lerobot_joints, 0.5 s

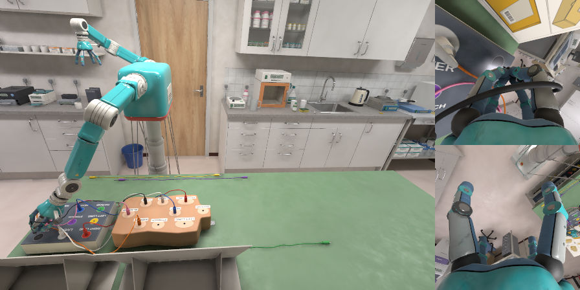R joints 104 45 -53 91 113 -115 -13, 398 -125 1448, -1 0 -100, 0 100 0, 126, tips 0 -73 123, 72 0 123, 0 72 123, -72 0 123. L joints 7 88 -70 74 126 11 -135, 301 761 951, 57 34 -75, -2 92 40, 3, tips 0 12 120, 5 0 122, 0 -4 121, -14 0 122. Torso joints 668. Base. Camera -309 1350 1625, -10 -88 -47, -100 9 5
{"right_j1.pos": 104.0, "right_j2.pos": 44.8, "right_j3.pos": -53.4, "right_j4.pos": 90.7, "right_j5.pos": 112.9, "right_j6.pos": -115.2, "right_j7.pos": -13.2, "right_grip.pos": 100, "right_thumb_x.pos": 0.0, "right_thumb_y.pos": -72.6, "right_thumb_z.pos": 123.2, "right_index_x.pos": 72.4, "right_index_y.pos": 0.0, "right_index_z.pos": 123.3, "right_middle_x.pos": 0.0, "right_middle_y.pos": 72.4, "right_middle_z.pos": 123.3, "right_ring_x.pos": -72.4, "right_ring_y.pos": 0.0, "right_ring_z.pos": 123.3, "left_j1.pos": 7.5, "left_j2.pos": 88.2, "left_j3.pos": -69.6, "left_j4.pos": 73.8, "left_j5.pos": 126.3, "left_j6.pos": 11.0, "left_j7.pos": -135.3, "left_grip.pos": 2, "left_thumb_x.pos": 0.0, "left_thumb_y.pos": 12.0, "left_thumb_z.pos": 120.0, "left_index_x.pos": 4.7, "left_index_y.pos": 0.0, "left_index_z.pos": 122.4, "left_middle_x.pos": 0.0, "left_middle_y.pos": -3.9, "left_middle_z.pos": 121.4, "left_ring_x.pos": -13.8, "left_ring_y.pos": 0.0, "left_ring_z.pos": 121.6, "t1.pos": 668.5, "forward.pos": 0.0, "left.pos": 0.0, "turn_left.pos": 0.0}

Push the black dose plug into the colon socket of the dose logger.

{"right_j1.pos": 104.0, "right_j2.pos": 44.9, "right_j3.pos": -53.4, "right_j4.pos": 90.7, "right_j5.pos": 112.9, "right_j6.pos": -115.2, "right_j7.pos": -13.2, "right_grip.pos": 100, "right_thumb_x.pos": 0.0, "right_thumb_y.pos": -72.5, "right_thumb_z.pos": 123.2, "right_index_x.pos": 72.3, "right_index_y.pos": 0.0, "right_index_z.pos": 123.3, "right_middle_x.pos": 0.0, "right_middle_y.pos": 72.3, "right_middle_z.pos": 123.3, "right_ring_x.pos": -72.3, "right_ring_y.pos": 0.0, "right_ring_z.pos": 123.3, "left_j1.pos": 11.2, "left_j2.pos": 87.7, "left_j3.pos": -74.4, "left_j4.pos": 72.5, "left_j5.pos": 130.1, "left_j6.pos": 8.8, "left_j7.pos": -138.4, "left_grip.pos": 0, "left_thumb_x.pos": 0.0, "left_thumb_y.pos": -7.0, "left_thumb_z.pos": 106.9, "left_index_x.pos": -28.3, "left_index_y.pos": 0.0, "left_index_z.pos": 91.4, "left_middle_x.pos": 0.0, "left_middle_y.pos": 27.1, "left_middle_z.pos": 92.4, "left_ring_x.pos": 18.2, "left_ring_y.pos": 0.0, "left_ring_z.pos": 96.5, "t1.pos": 668.4, "forward.pos": 0.0, "left.pos": 0.0, "turn_left.pos": 0.0}
